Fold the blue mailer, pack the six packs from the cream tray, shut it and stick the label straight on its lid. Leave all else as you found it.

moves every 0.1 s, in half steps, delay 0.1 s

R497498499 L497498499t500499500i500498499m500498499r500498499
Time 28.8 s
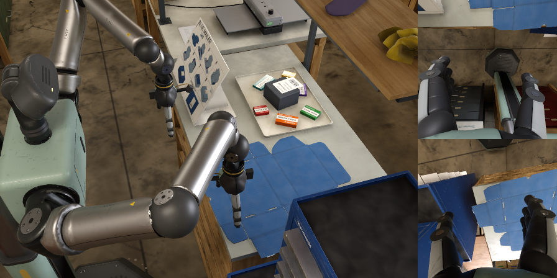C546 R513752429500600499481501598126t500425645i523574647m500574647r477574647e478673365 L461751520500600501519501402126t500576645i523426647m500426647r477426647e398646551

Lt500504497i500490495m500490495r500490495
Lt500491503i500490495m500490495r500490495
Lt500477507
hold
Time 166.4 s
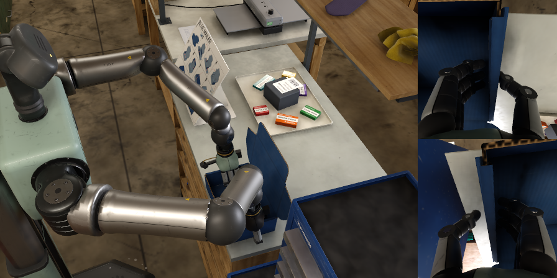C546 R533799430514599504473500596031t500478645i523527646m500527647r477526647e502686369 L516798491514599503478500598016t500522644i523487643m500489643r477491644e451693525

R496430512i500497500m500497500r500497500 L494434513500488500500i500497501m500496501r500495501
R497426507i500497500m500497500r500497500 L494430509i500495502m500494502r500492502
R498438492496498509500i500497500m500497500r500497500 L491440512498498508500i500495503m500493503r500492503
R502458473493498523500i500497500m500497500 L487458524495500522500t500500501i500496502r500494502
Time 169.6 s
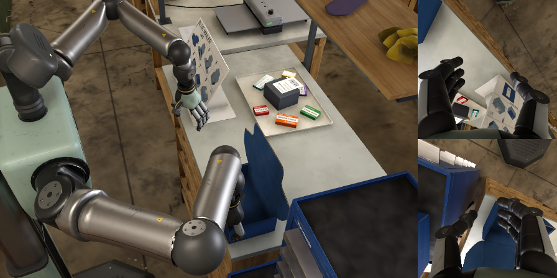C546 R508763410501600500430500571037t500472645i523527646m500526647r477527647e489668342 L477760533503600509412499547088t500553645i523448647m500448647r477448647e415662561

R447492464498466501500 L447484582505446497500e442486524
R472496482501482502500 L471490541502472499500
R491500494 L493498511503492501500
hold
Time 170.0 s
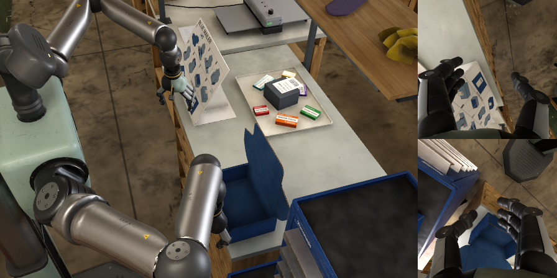C546 R497762403500600500415500553037t500472645i523526646m500526647r477527647e484670334 L466757549502599513401501512089t500554645i523448647m500448647r477448647e402660567

hold
L496498498500500500500
L494498499
R492498498
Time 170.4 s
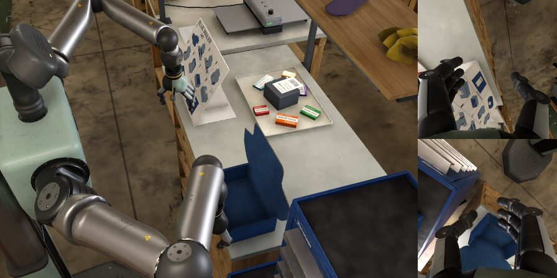C546 R498762402500600500415500553037t500472645i523526646m500526647r477527647e484670334 L467757549501599514401500511089t500554645i523448647m500448647r477448647e403660567

hold
hold
hold
B500501499
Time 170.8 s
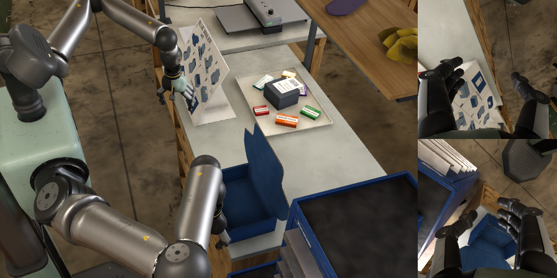C546 R497762402500600500415500553037t500472645i523526646m500526647r477527647e484670333 L467757549502599514401500511089t500554645i523448647m500448647r477448647e403660567

B502507492
B504516482
B506526470
B508534460
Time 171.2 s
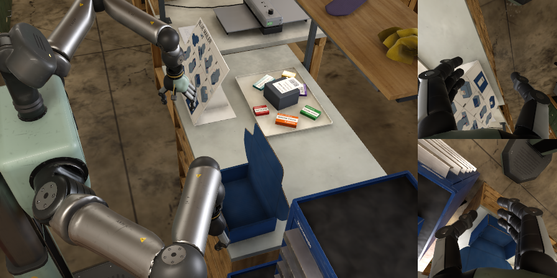C546 R496762401500600501416499555037t500472645i523526646m500526647r477527647e481670334 L469756549502599515401500514089t500554645i523448647m500448647r477448647e406660570

B511542451
B513549442
R498498501 B515555435
B516559430
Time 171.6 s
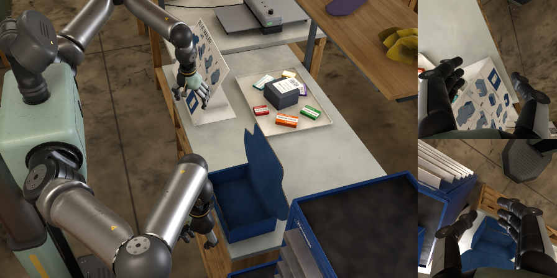C546 R488762403500600500425500566037t500472645i523526646m500526647r477527647e463670338 L483757553504599514404500528089t500554645i523448647m500448647r477448647e423660582

B517563425
B519566422
B519567421
B519566421
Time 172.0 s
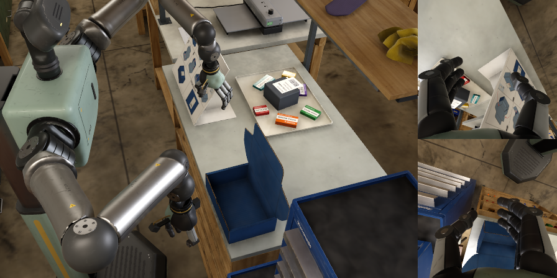C546 R477762407500600501442500581037t500472645i523526646m500526647r477527647e438670349 L505756555507599513413500549089t500554645i523448647m500448647r477448647e453660596

B518564424
B518562427
B516557432
B514551439
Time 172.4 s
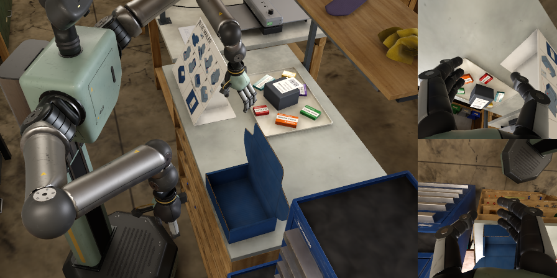C546 R466762414500600500462500593037t500472645i523526646m500526647r477527647e415670366 L528757552509599510426500567089t500554645i523448647m500448647r477448647e487660603

B512545446
B509538456
B507530465
B505521475
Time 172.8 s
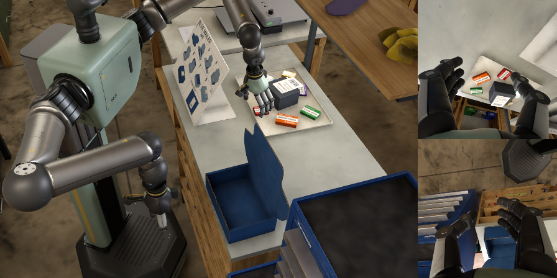C546 R460762421500600500478500598037t500472645i523526646m500526647r477527647e401670381 L543757546511599509438500579089t500554645i523448647m500448647r477448647e511660603

B503511486
R496500498500500500500
R495500496
hold
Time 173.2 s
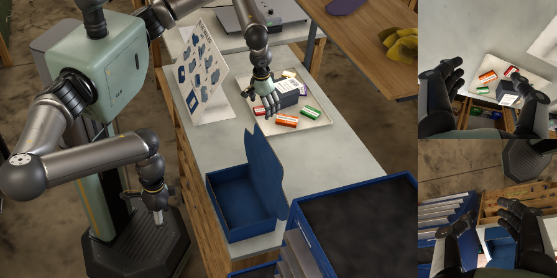C546 R459762423500600500483500598037t500472645i523526646m500526647r477527647e398670386 L548757543511599508442500582089t500554645i523448647m500448647r477448647e518660602

hold
hold
hold
hold
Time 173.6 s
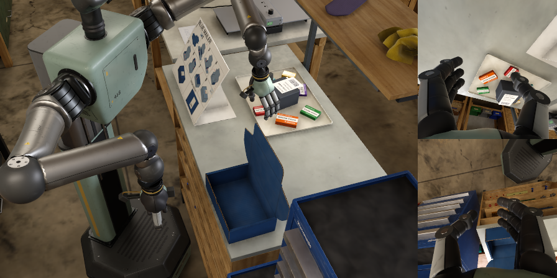C546 R458762422500600500483500598037t500472645i523526646m500526647r477527647e398670386 L547757543512599508442500582089t500554645i523448647m500448647r477448647e518660602

hold
hold
L529520532498526504500t500502500i500498500m500498500r500498500
L561544561497550507500
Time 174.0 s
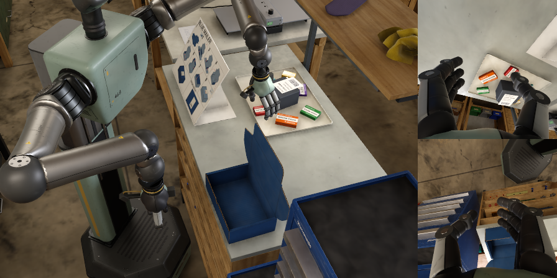C546 R458762422500600500483500598037t500472645i523526646m500526647r477527647e398670386 L547757543512599508442500582089t500554645i523448647m500448647r477448647e518660602

L576556578495560508500
L577556575495562508500e500548538
L576554573495562508500e503556528
L574554572495562508500e508560514
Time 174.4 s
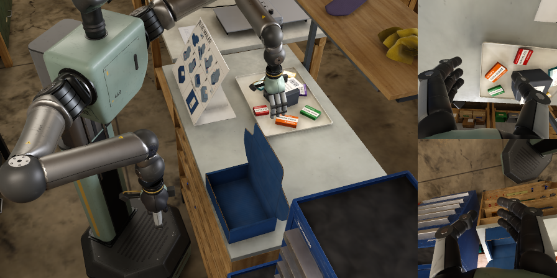C546 R458762422500600500483500598037t500472645i523526646m500526647r477527647e398670386 L562768557507600502480500598092t500556645i523446647m500446647r477446647e517668612

L573552570495562508500e513550494
L567548567497556507500e516546481
L541530543499536503500e514534480
L512510516500514500500e505514492
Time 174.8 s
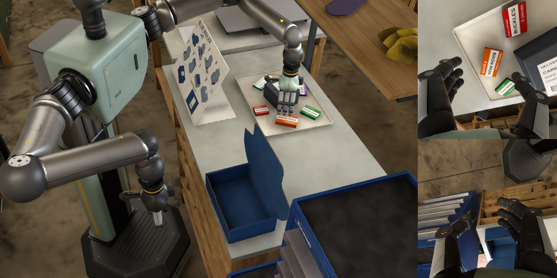C546 R458762422500600500483500598037t500472645i523526646m500526647r477527647e398670386 L578779572499600497524503597092t500556645i523446647m500446647r477446647e520680612

Le503502493
hold
hold
hold
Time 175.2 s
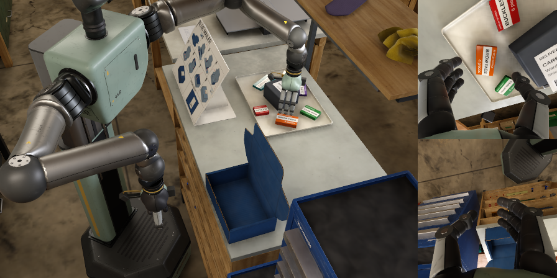C546 R458762422500600500483500598037t500472645i523526646m500526647r477527647e398670386 L579780574499600497530504595092t500556645i523446647m500446647r477446647e520681611

hold
L489538497t500495500i500502500m500502500r500503500
L481574495t500494500i500503500m500504500r500504500
L485580498r500504500
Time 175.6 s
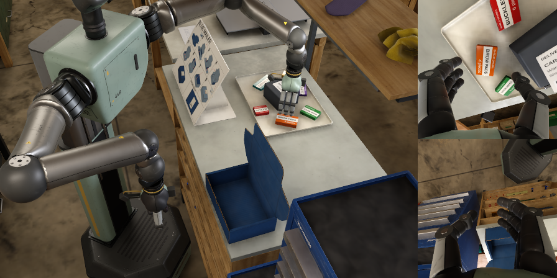C546 R458762422500600500483500598037t500472645i523526646m500526647r477527647e398670386 L579784574499600497530504595091t500555645i523446647m500446647r477446647e521683611

L494564499i500503500m500504500r500504500
L497544499i500503500m500504500r500505500
L498526501i500503500m500504500
L498510501t500498500i500504500m500504500r500505500
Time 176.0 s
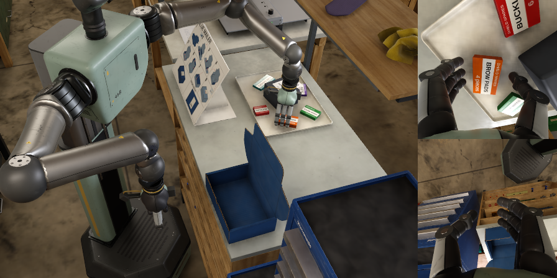C546 R458762422500600500483500598037t500472645i523526646m500526647r477527647e398670386 L577799573498600497530503595082t500550645i523450647m500451647r477451647e522690609

L497502502t500497500m500504500r500505500
Lt500497500i500504500m500504500r500505500
Lt500497500i500504500m500504500r500505500
L497500499t500497500i500504500m500504500r500505500
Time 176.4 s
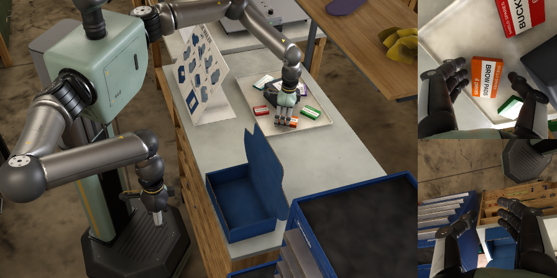C546 R458762422500600500483500598037t500472645i523526646m500526647r477527647e398670386 L577800573499600497530503595075t500549645i523453647m500456647r477457647e522691609

L497504499t500497500i500504500m500505500r500505500
Lt500496500i500504500m500505500r500505500
L498500501i500505500m500505500r500505500
Lt500496500i500505500m500505500r500505500
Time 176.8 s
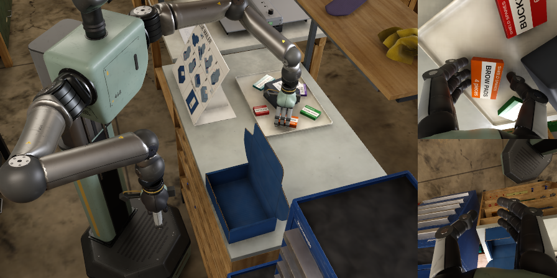C546 R458762422500600500483500598037t500472645i523526646m500526647r477527647e398670386 L577801573499600497530503595068t500546645i523458647m500461647r477462647e522692609

Lt500495500i500505500m500505500r500505500
Li500505500m500505500r500505500
Lt500495500i500505500m500505500r500505500
Lt500495500i500505500m500506500r500505500
